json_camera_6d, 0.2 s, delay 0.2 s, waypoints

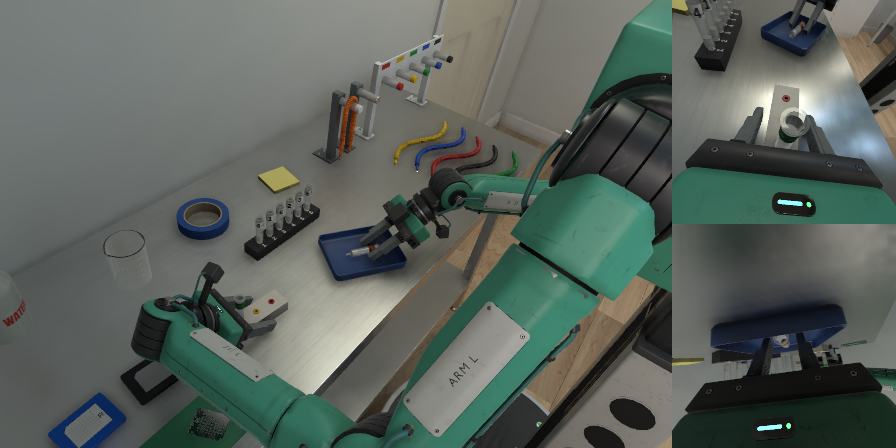R 74 51 1038, -78 59 18, 34 66 -67, 36. L -145 165 880, 54 5 84, 70 53 -48, 60. Camera 742, 10 -74 -67
{"right": {"position": [0.074, 0.051, 1.038], "rotation": [0.518, 0.463, 0.719, 0.343, 0.657, -0.671], "gripper": 0.036}, "left": {"position": [-0.145, 0.165, 0.880], "rotation": [0.470, -0.844, -0.259, 0.696, 0.534, -0.479], "gripper": 0.060}}

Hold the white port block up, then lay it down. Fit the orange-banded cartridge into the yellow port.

{"right": {"position": [0.074, 0.050, 1.037], "rotation": [0.512, 0.471, 0.719, 0.335, 0.661, -0.671], "gripper": 0.000}, "left": {"position": [-0.145, 0.165, 0.880], "rotation": [0.466, -0.847, -0.256, 0.703, 0.530, -0.474], "gripper": 0.020}}
